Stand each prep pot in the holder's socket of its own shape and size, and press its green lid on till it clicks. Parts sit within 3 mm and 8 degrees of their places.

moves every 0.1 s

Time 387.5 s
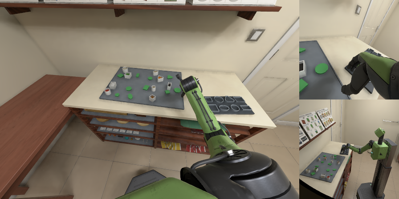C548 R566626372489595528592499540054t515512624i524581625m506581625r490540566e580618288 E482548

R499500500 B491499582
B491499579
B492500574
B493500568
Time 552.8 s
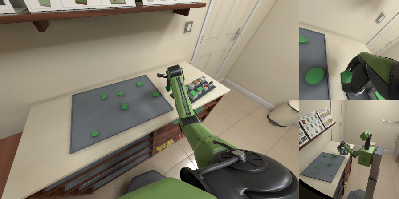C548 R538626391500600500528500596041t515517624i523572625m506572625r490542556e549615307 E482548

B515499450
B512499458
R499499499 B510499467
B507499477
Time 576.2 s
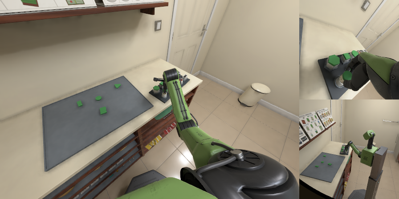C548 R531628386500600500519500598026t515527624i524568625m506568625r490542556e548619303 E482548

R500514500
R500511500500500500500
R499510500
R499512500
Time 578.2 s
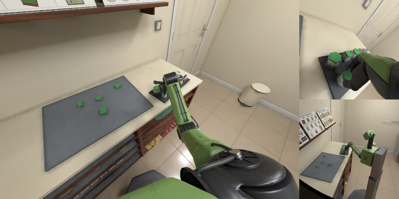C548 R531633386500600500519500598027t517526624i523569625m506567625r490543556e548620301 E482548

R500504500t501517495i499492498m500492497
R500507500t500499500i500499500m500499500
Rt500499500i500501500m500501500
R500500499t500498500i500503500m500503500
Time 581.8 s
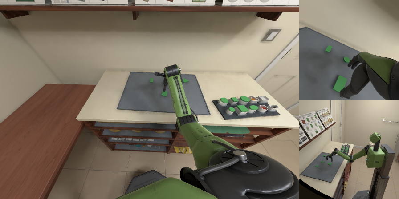C548 R532626394492600503531500595074t515502625i524591625m506591625r490540566e547614308 E482548

R500500500500500500500
hold
hold
R500515500
R500529500
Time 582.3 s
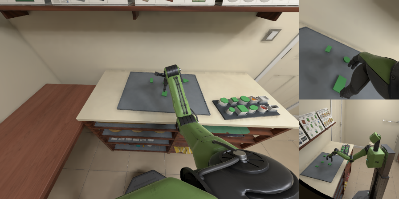C548 R532626394492600503531500595074t515502625i524591625m506591625r490540566e547615307 E482548

R500536499
R500531500500499500500
R499519500
hold
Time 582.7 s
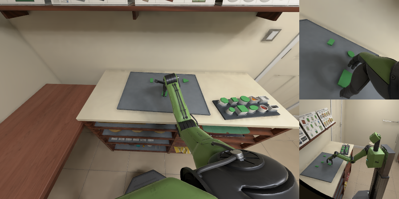C548 R532640394492600502530501595074t515502625i524591625m506591625r490540566e548619303 E482548

hold
hold
R501507500t500504500i500495500m500495500
R501513499501501501500
R501512499i500495500m500495500
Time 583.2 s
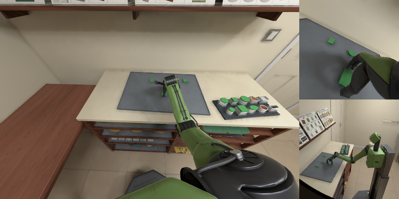C548 R532642394492600502530500595070t515504625i524589625m506589625r490540566e548620302 E482548

R500505500500500500500t500503500i500495500m500495500
R500501500t500503500i500495500m500495500
Rt500503500i500495500m500495500
Rt500504500i500495500m500495500
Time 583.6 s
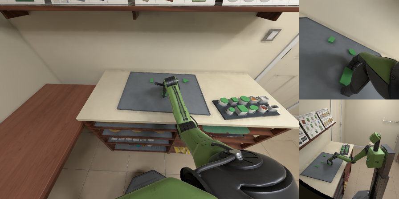C548 R533644394492600503531500595059t515508625i524582625m506582625r490540566e548620301 E482548

Ri500495500m500495500
Rt500504500i500495500m500495500
Rt500499500i501500500m500499500
Rt501512499i500495500m500495499r500500499
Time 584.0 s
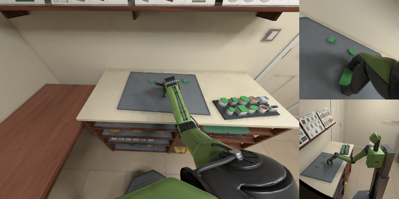C548 R533644394492600503531500595054t515509625i524578625m506578626r490540566e548620301 E482548

R500498500t501526496i499489498m500489497r500500497
R500486500t502535493i498484497m500485495
R501472501500501500500t502533493m500484495r500500497
R510460502500505500500t503535492i498482497m500482495r500500497
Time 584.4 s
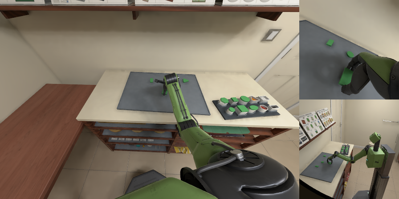C548 R533637394492600503532500595050t515512624i524577625m506577625r490540562e548619303 E482548

R521458503500510500500
R536469506500514500500m499482495r500500497
R548484508500516499500
R555495510500516498500r500501497
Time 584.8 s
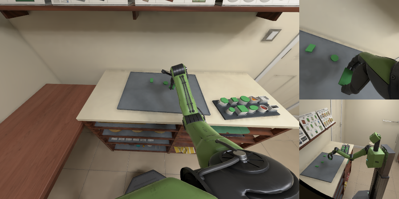C548 R549626397493600505550499587050t515512625i523577626m506577625r490540559e555612308 E482548

R556498510500516498500
R556500509500516499500
R556499509500516499500i499482496r500501499
R556500509500515499500
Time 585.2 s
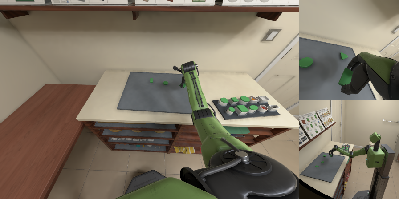C548 R569626400495600505566499575050t515512625i524577626m506577625r490541557e564606311 E482548

R557499509500514499500
R557499508501513500500m500483495r500501499
R556499508501513500500
R551500507501511501500
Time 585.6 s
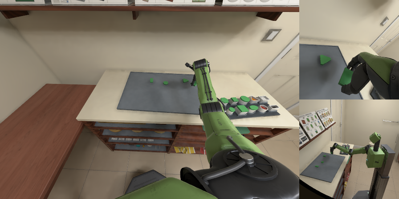C548 R594626405496600506580500559050t515512625i524577625m506577625r490543556e571597314 E482548

R543500506501508501500
R525500503
R509499501
hold
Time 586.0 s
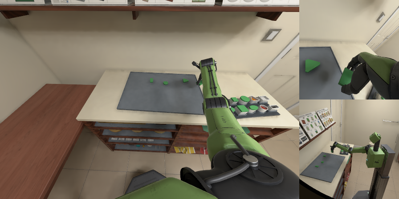C548 R603626406495600507583500555050t515512625i524577625m506577625r490543556e574591316 E482548

hold
hold
R500501499500501500500 B500500495
B500500487
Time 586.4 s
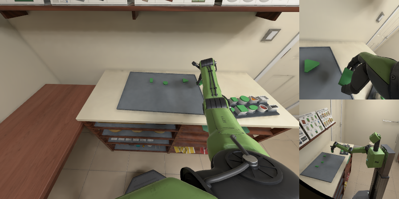C548 R603626406496600507584500555050t515512625i524577625m506577625r490543556e574592316 E482548

B500500476
R501499500 B500500467
B500500457
R501499500 B500500449
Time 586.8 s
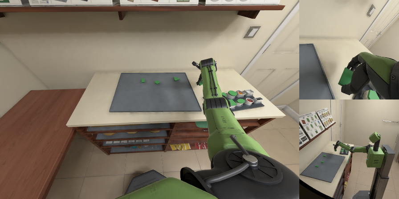C548 R604626406496600507584500555050t515512625i524577625m506577625r490543556e573592317 E482548

B500500442
R501500499 B500500435
B500500428
Rt504535491 B500500423
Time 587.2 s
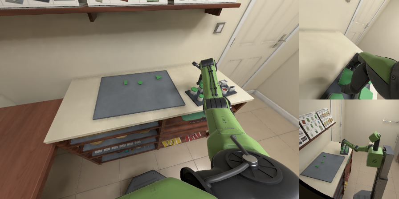C548 R604626405496600507584500555050t515512625i524577625m506577625r490543556e572592317 E482548

R500499500 B500500419
B500500417
B500500414
R500500499 B500500413
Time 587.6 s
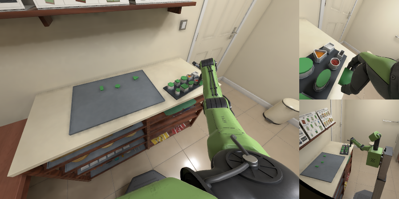C548 R604626406496600507584500555050t516512624i524577625m506577625r490543556e574591316 E482548

B500500414
B500500416
B500500418
B500500422
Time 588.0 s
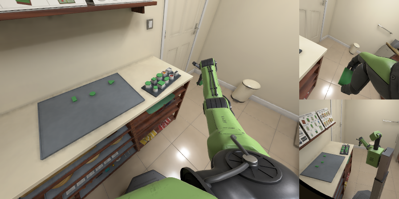C548 R604626405496600507584500555050t516512624i524577625m506577625r490543556e574591316 E482548

B500500427
R499499500 B500500433
B500500440
B500500448
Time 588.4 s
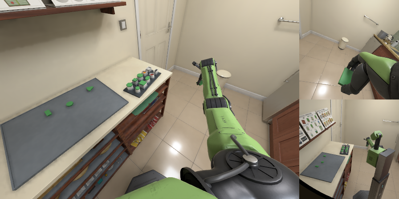C548 R604626406496600507584500555050t516512624i524577625m506577625r490543556e572591317 E482548

B500500456
R499500500 B500500465
B500500474
R498500500 B500500485
